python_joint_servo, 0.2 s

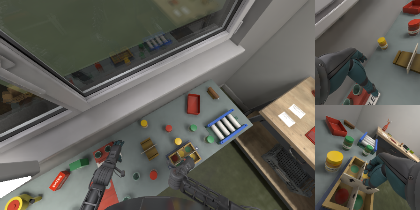R joints -23 29 -58 106 -38 -96 133, 143 -193 894, 6 -6 -100, 44 -89 8, 15, tips 15 32 124, 24 62 125, 6 62 125, -10 40 66. L joints -57 12 -4 125 -9 -32 20, 202 241 953, 0 0 -100, -100 0 0, 96, tips 15 12 123, 21 -106 124, 4 -106 125, -13 -107 122. Torso joints 636. Base. Head 0 69. Camera 216 0 1774, 36 0 -93, 0 -100 0
right.servo_j([-0.408, 0.513, -1.015, 1.849, -0.672, -1.677, 2.320])
right.gripper.move(0.015)
right.move_thumb(0.015, 0.032, 0.124)
right.move_index(0.024, 0.062, 0.125)
right.move_middle(0.006, 0.062, 0.125)
right.move_ring(-0.010, 0.040, 0.066)
left.servo_j([-0.998, 0.212, -0.070, 2.188, -0.161, -0.551, 0.344])
left.gripper.move(0.096)
left.move_thumb(0.015, 0.012, 0.123)
left.move_index(0.021, -0.106, 0.124)
left.move_middle(0.004, -0.106, 0.125)
left.move_ring(-0.013, -0.107, 0.122)
torso.move(0.636)
base.move(0.000, 0.000, 0.000)
head.move(-0.001, 1.201)

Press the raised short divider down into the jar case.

right.servo_j([-0.402, 0.501, -1.013, 1.812, -0.672, -1.654, 2.332])
right.move_index(0.023, 0.062, 0.125)
